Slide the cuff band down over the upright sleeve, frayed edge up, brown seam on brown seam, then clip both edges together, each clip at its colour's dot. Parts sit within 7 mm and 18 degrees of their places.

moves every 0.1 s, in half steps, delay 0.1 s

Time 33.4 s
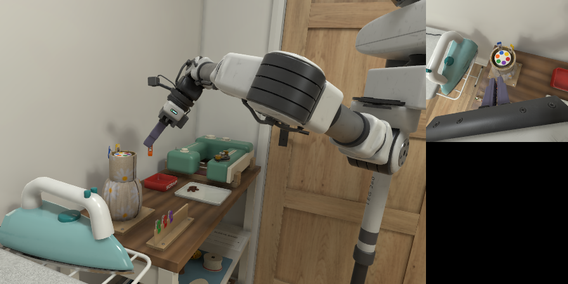C512 R455544434445584500500500600004e526504352

R413498487500556500500
R431510490500544502500
R462516495500524502500
R488516500500508500500
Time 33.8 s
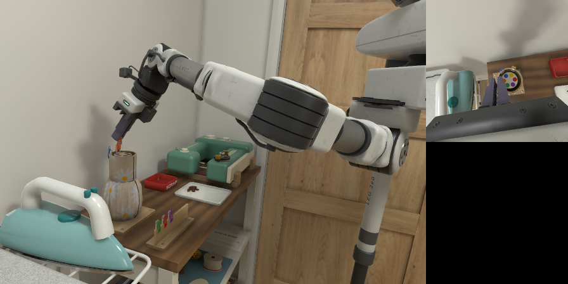C512 R438543431449583520537500593004e524513350

R500510502
hold
R500502500
hold
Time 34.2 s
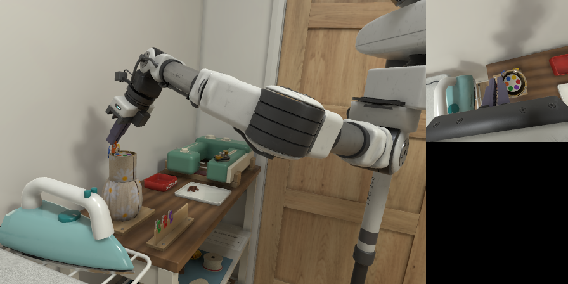C512 R438545431449584521538500592004e524513351

R500502500
R500506500
R502512500
R502512500
R500512500
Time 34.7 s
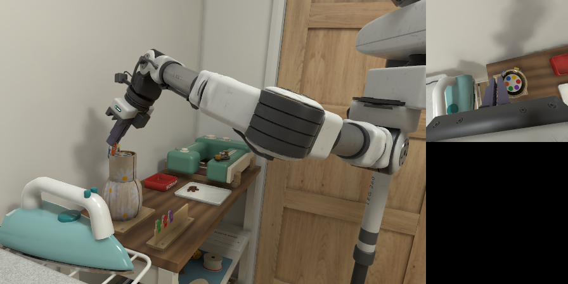C512 R438546431449584521538500592004e524514350

R500512500
R500512500
R500508500
hold
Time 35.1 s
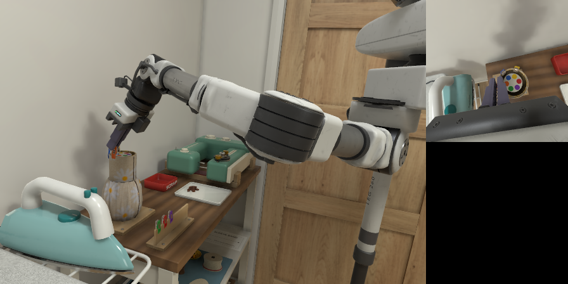C512 R438549431449584521538500592004e524515350

hold
hold
R502504502
R502510502
R500510500
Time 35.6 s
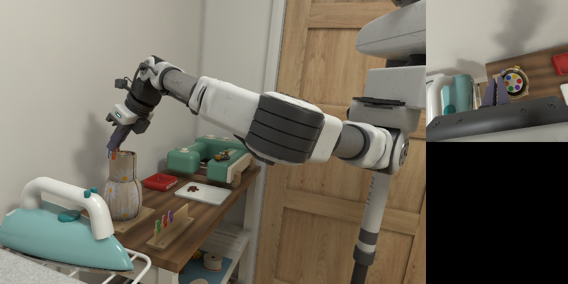C512 R438550431449584521538500592004e524516350

R498506500500500500512
R500502500
hold
hold
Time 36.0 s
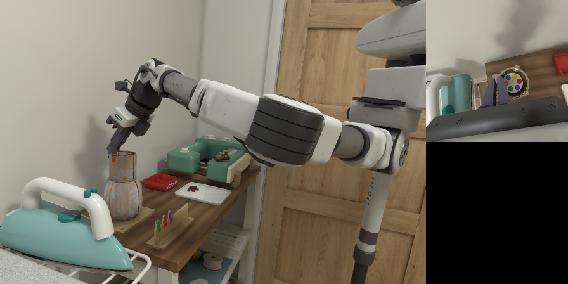C512 R438551431449584521538500592004e524516350

hold
hold
R500498500
R500492500
R502482500500502500500
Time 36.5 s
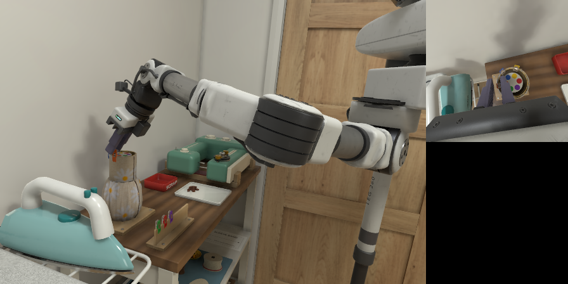C512 R438551431449584521538500592016e524516350

R517472497500512500500
R538468491498526500512
R564484483498546498500
R581508480497562495500
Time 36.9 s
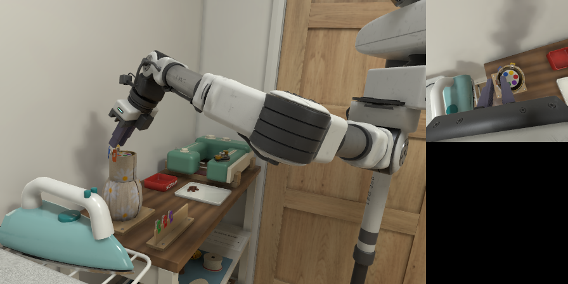C512 R442546430451584525547501588016e526515347

R578532481497570495500
R570550486497572495500
R561564486495572495500
R557570488494574497500
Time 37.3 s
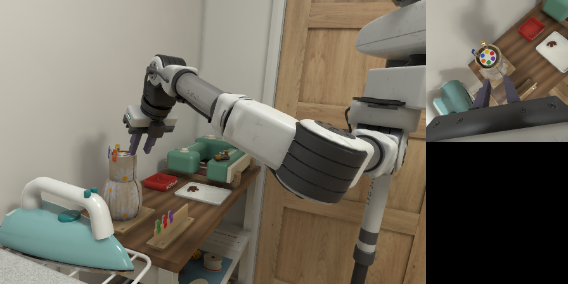C512 R458551427470585543583501556028e534525338

R553572487494574497500
R553574489494572497500
R551574489494572499500
R549570488494568501500
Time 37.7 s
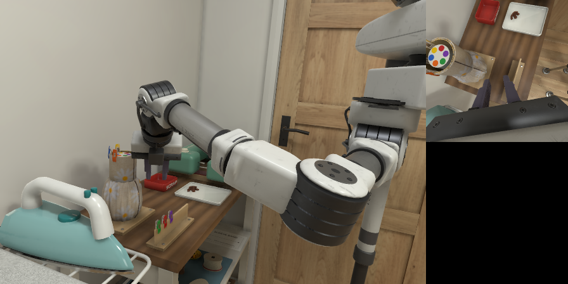C512 R470566424497588548600500506028e535537336

R541564489496556501500
R530556491496542499500
R515538495498522500500e497524508
R504522499498508500500
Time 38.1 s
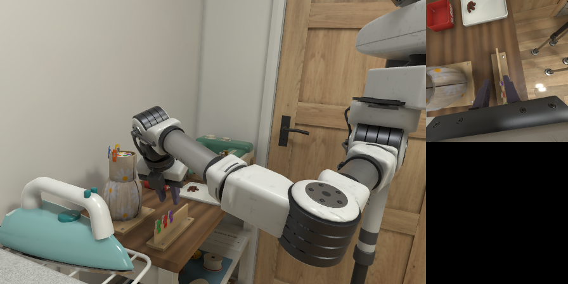C512 R479580422516589543594500465028e535544338

hold
R498502500
hold
hold
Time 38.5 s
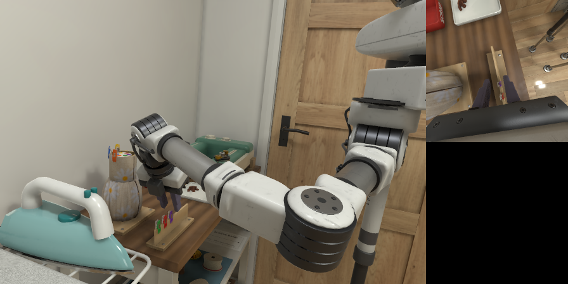C512 R479583422518589542592500461028e535546338

R500510500500500500493
R500518500
R500516500
R498510500500498500493
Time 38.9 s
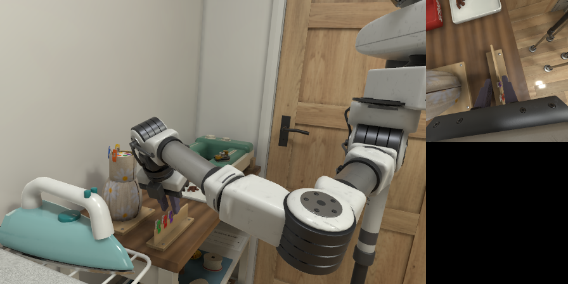C512 R479585422518589542592500461021e535547338

hold
R500502500500500500500
R500500500500500500494
hold
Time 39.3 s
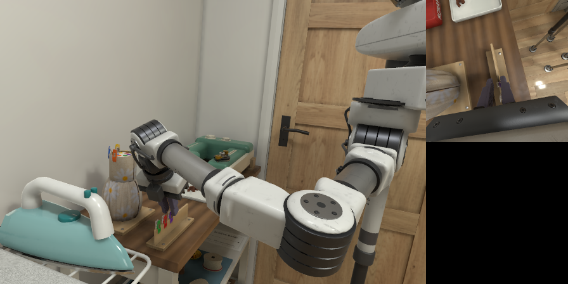C512 R479586422518589542592500462010e535548338

R500500500500500500497
hold
R498500502500500502497
hold
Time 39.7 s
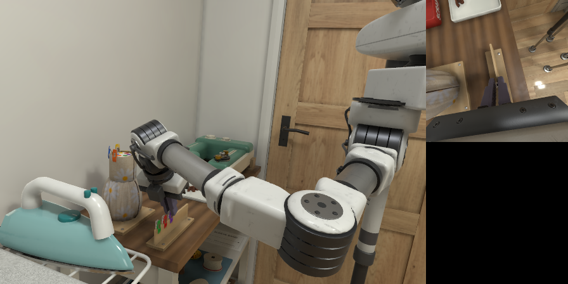C512 R479586422518589542592499462005e535548338

hold
R498494502502500500500
R498484502
R495468503500498500504
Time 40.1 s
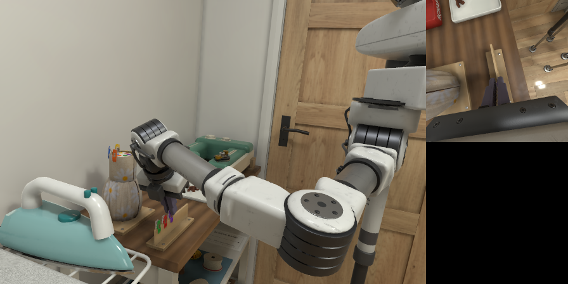C512 R479584422518589542592500462004e535547338

R491450506500494500500
R479432517500486500500
R465422524500478500500
R458412531502472500500
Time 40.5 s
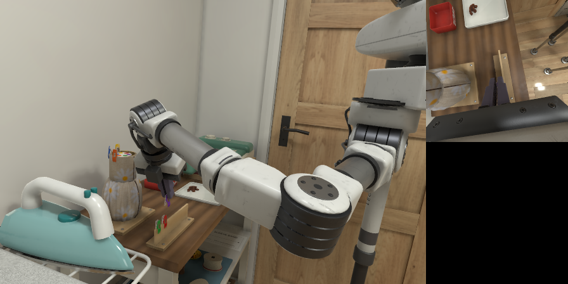C512 R475571425514589543596499471004e531540341

R453404534502468500500
R451402536500468500500
R449408536500468502500
R444420541502468502500
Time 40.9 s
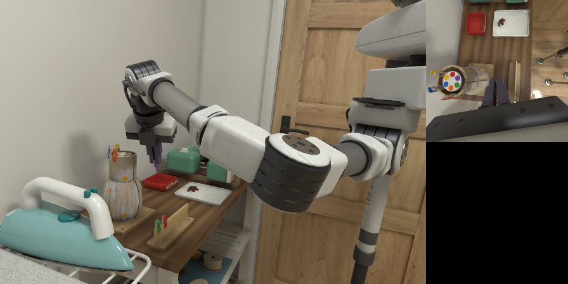C512 R464551432503589545600500494004e525526347

R439438544502470500500
R442472541500476500500
R451502534500484502500
R470516519500492502500
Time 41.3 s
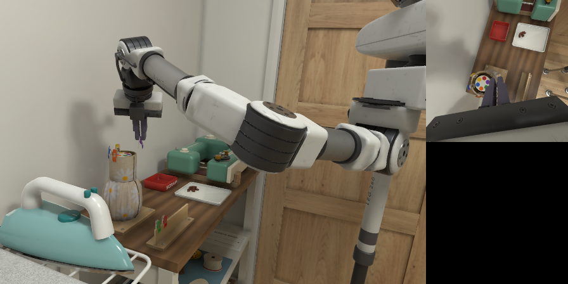C512 R453543440495589545599500511004e519520355

R491514506
R500508500
hold
R500502498
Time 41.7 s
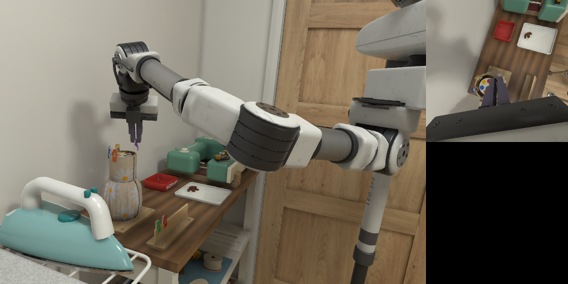C512 R451546441494589545599500513004e518520357

hold
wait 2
R500506500
R500510500
R500512500
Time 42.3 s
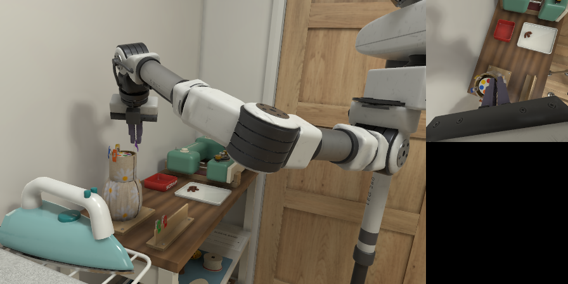C512 R451546441494589545599500513004e518520357

R500510500
R500512500
R498512500
hold
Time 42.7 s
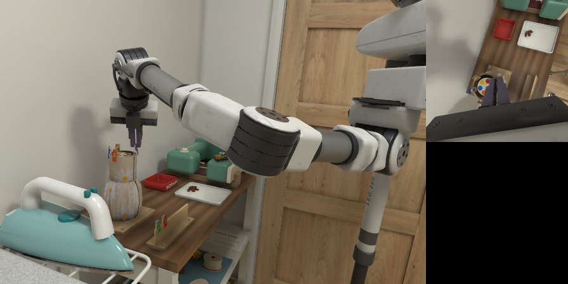C512 R451549441494589545599500513004e518522357

R500502500
hold
hold
R500506500
R500510500
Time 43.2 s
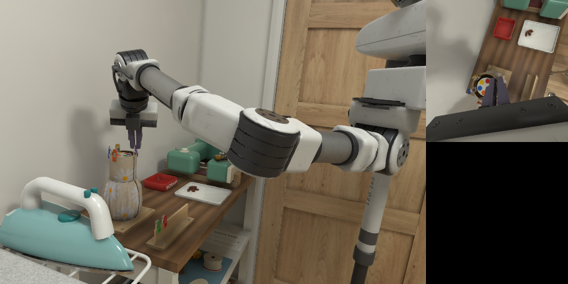C512 R451550441494589545599500513004e518522356

R500508500
R500506500500500500511
hold
hold
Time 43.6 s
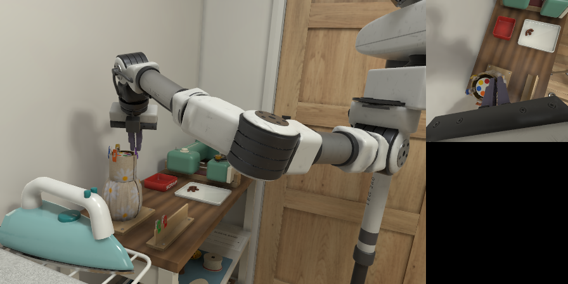C512 R451551441494589545599500513004e518523356

hold
hold
hold
R500498500
R500488500
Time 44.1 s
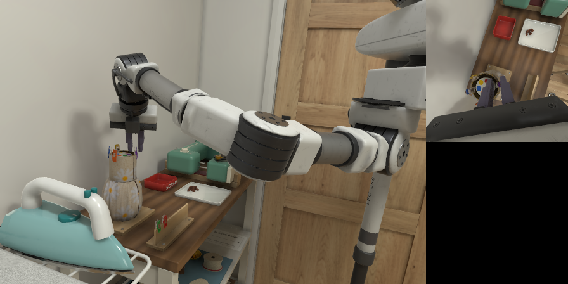C512 R451551441494589545599500513015e518523356

R502480498500500500512
R517472483500506500500
R537474462500514500500
R552508444498524500500
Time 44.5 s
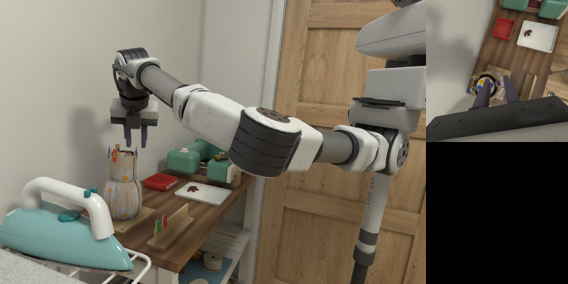C512 R452548440495589545599500511027e519522355

R562550436498530500500
R558582437498534500500
R553596442496536499500
R550600448496536499500
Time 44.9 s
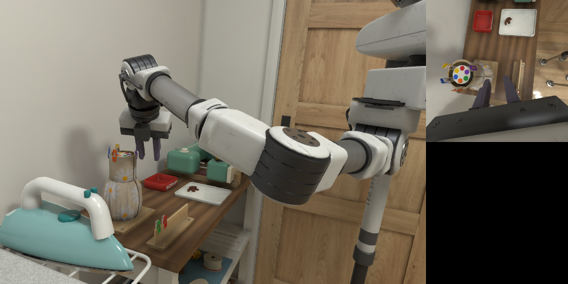C512 R466558426505590544599501488027e529532342

R547596451496536499500
R540586458496530499500
R530572469498520500500
R515548484498510500500
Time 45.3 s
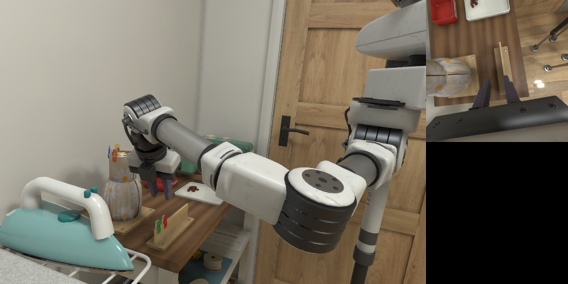C512 R474576417514591540594501466027e534541338

R505526495
R500512500
R498504500500500498500
hold
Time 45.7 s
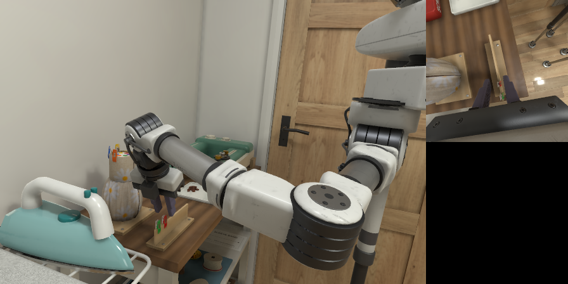C512 R476583415516591539592500462027e536545337

R500498500
hold
hold
R502508500500500500493
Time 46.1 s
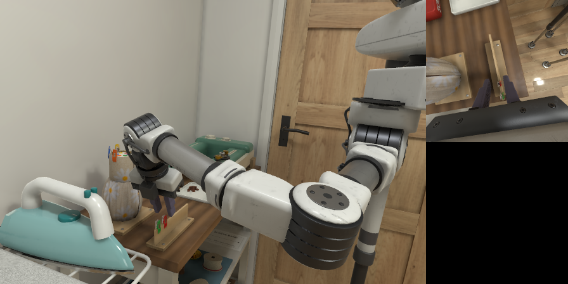C512 R476583415517591539592499462027e536544337

R502516500
R500516500
R500510500
hold
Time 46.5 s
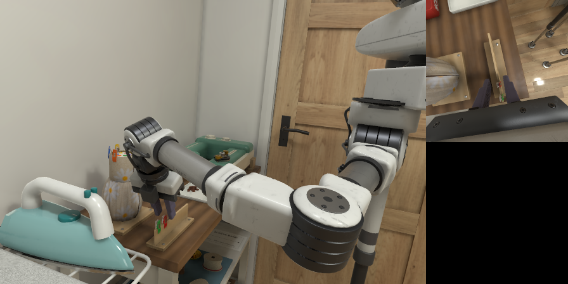C512 R477585415517591539592499462022e536546337

R500502500500500502493
hold
R500500500500500500495
hold
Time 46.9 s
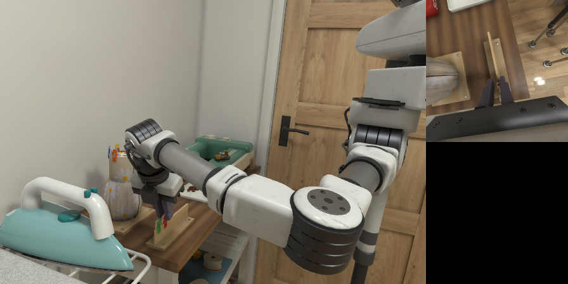C512 R477586415516591539592500462008e537546337

R498500502500500500497
hold
R498498500
R500492500
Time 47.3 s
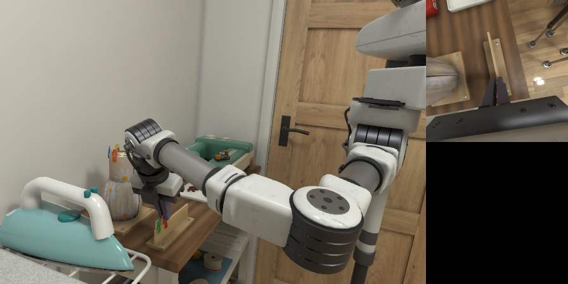C512 R477586415516591538592500462004e536546337

R498482502502498500497
R495462505500490500504
R488440512500478500500
R475422526500456500500
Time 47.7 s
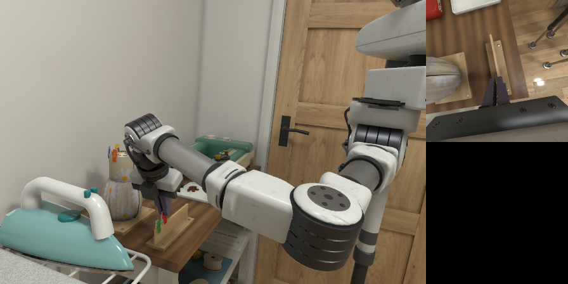C512 R476580416514591539594500467004e536542337

R465412536500436500500
R460404542502424502500
R458402541502420502500e486434512
R456402541502420500500
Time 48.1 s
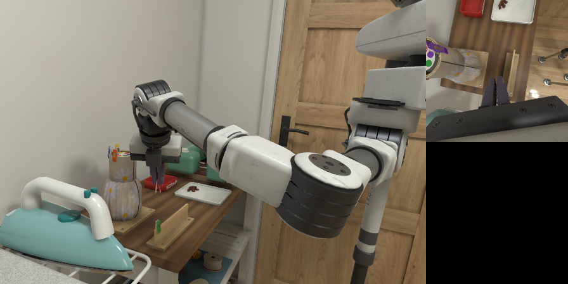C512 R468561423494591541599500514004e533529338

R454406543502420500500
R449416550502418500500
R443432557502420500500
R434458565500426500500
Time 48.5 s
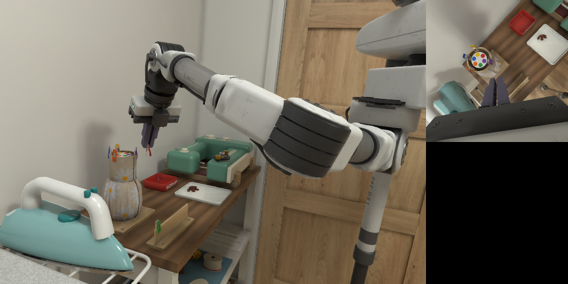C512 R458542433472591531574500567004e526510349

R431486569500436502500
R448518554500454502500
R468540531502472502500
R486540510502488500500
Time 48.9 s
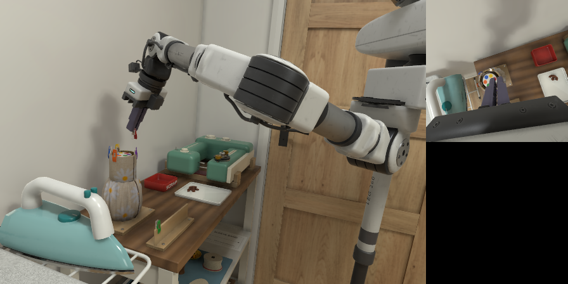C512 R446540445462591518544501590004e519503362

R496526501500496500500
R500512500
R502506500
hold
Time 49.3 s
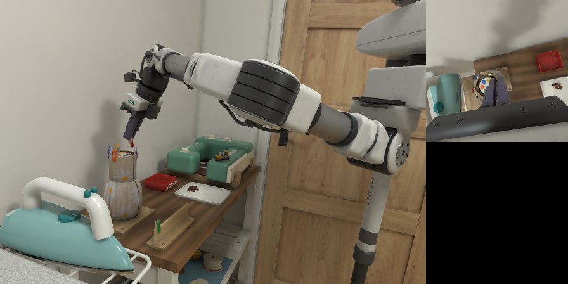C512 R444545446461591516538500592004e518504364

hold
R498502498
R498506498
R498508498
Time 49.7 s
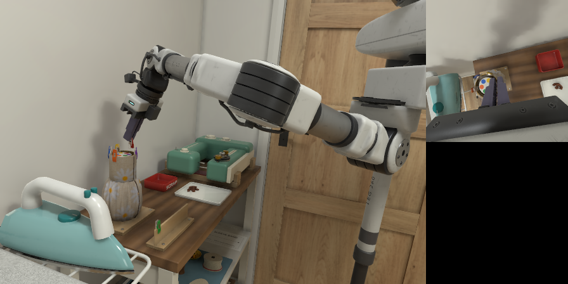C512 R444546446461591516538500592004e518505363

R500508500
R500508500
R500510500
R500512500
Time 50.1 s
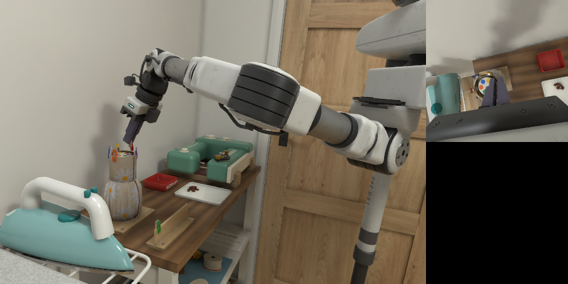C512 R444548446461591516538500592004e518506363

R500512500
hold
hold
hold
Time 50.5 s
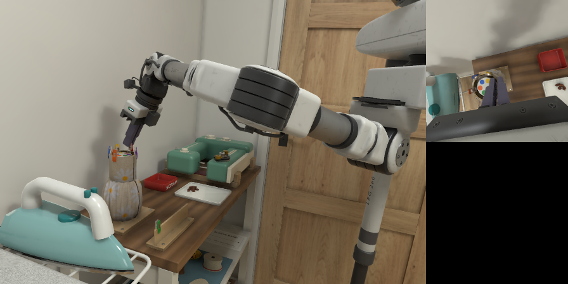C512 R444550446461591516538500592004e518506363

R500506500
R500510500
R500510500
R500506498500500500512
R498504498
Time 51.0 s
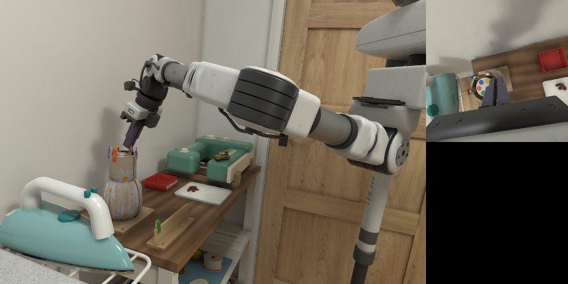C512 R444551446461591516538500592004e517507362

hold
hold
R500498500
R502490500
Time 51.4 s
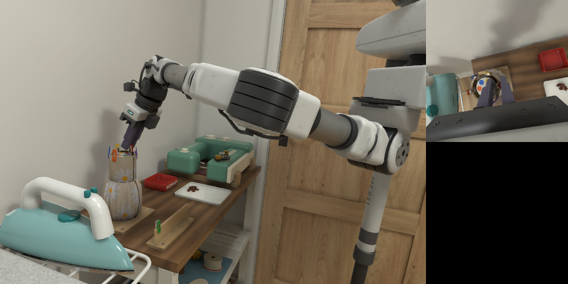C512 R444552446461591516538500592016e517507362

R502478500
R505462493500496500500
R511450482502488502508
R531464453501468506500
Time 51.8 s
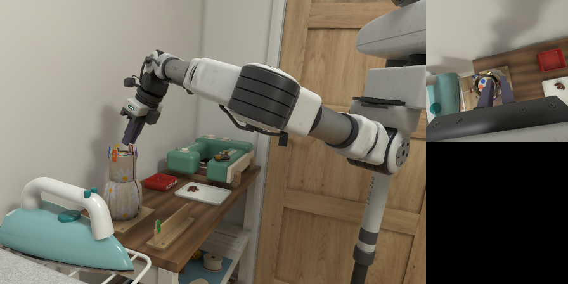C512 R445546445460590515536500593016e519503362

R548492421501446508500
R554520410502432511500e540500444
R554540414502426511500e526518458
R545562427500422512500e512512480
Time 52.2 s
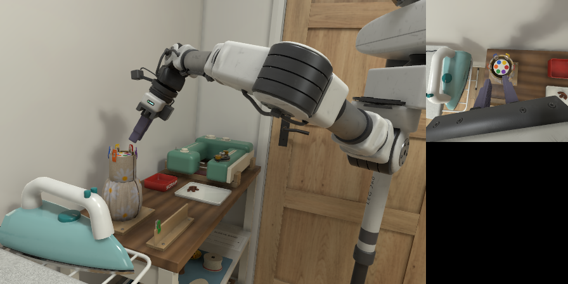C512 R453544431452588501503501600024e526500353

R542574436496422511500
R539582442494424509500
R538584444494424509500
R538584446492424509500e470514533
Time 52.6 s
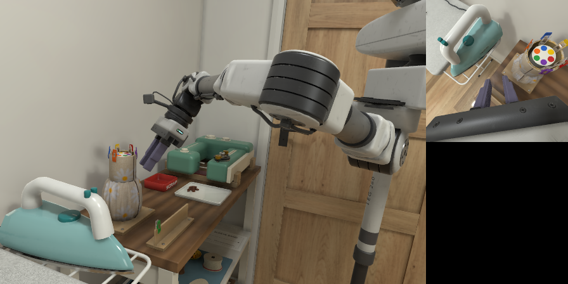C512 R463559417452583472449500586024e527502351

R537582450490426508500e467518535
R530574457491436506500
R524564470493452503500e478520521
R513544484498474502500e487510516
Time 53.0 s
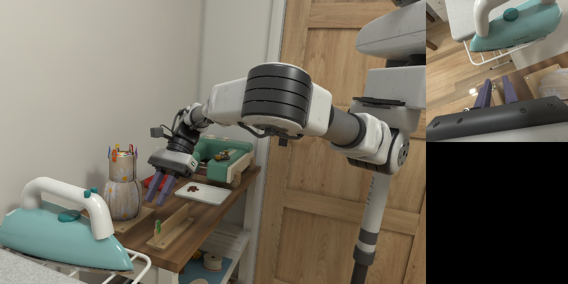C512 R471578405472578444411500545024e520508359

R505524495
hold
R500502500
hold
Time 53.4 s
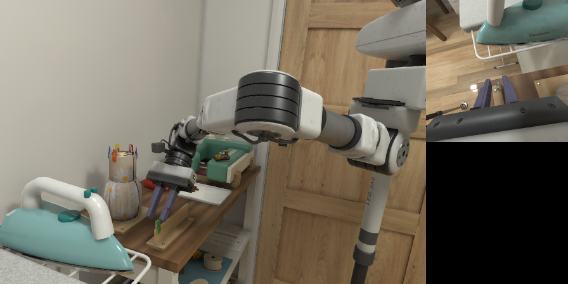C512 R472583404476577441408500538024e519508359

hold
R500508502500500500493
R500516502
R500516502
R500508500
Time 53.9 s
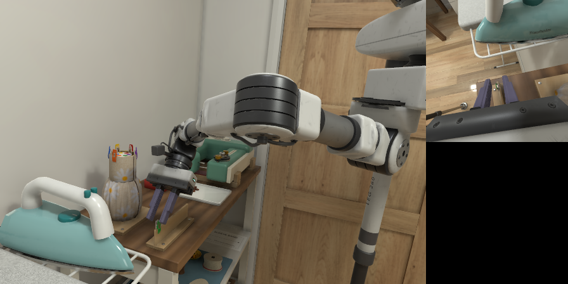C512 R472585404476577441408500538019e519509359

R500504500
hold
R500500500500500500493
hold
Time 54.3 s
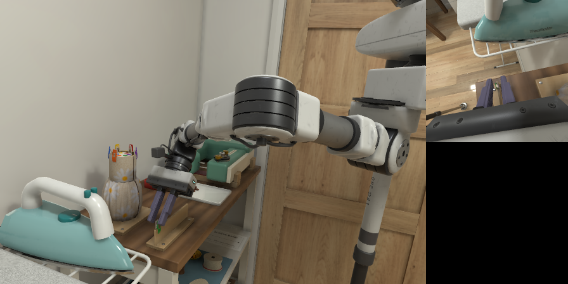C512 R472586404475577441408500538010e518510360

R500500500500500500497
hold
R498500500500500500497
hold
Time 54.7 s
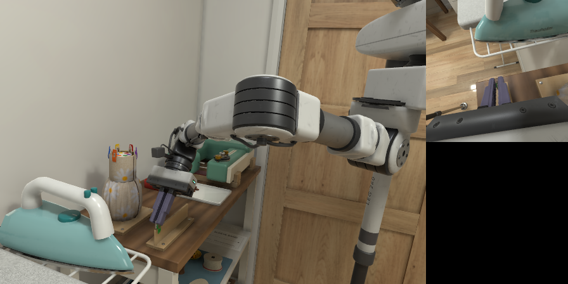C512 R472585404476577441408500538005e518510360

hold
hold
R500496502
R500490502
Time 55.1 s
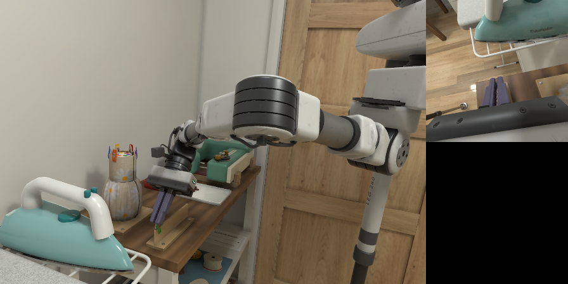C512 R472585404476577441408500538004e518510360

R498476502
R495460503500504500500
R485442514500510500500
R472428530500518500500
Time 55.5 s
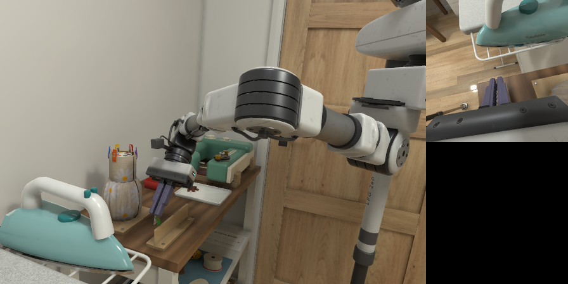C512 R471579405474577442409500540004e519507360

R462418542500526500500
R457412547500532500500
R455408547500532500500
R453408547500532500500
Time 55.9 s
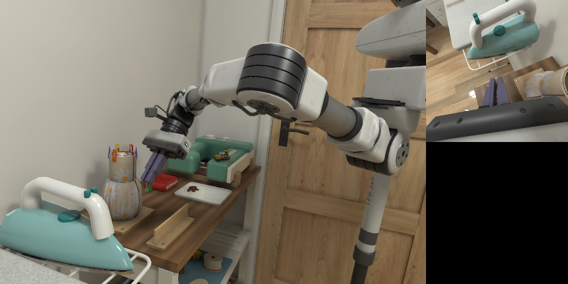C512 R463561413464577448418500558004e520499363

R452414551500532500500
R448424556500532502500
R448450554500526502500e479512527
R455486547500520500500e469536525
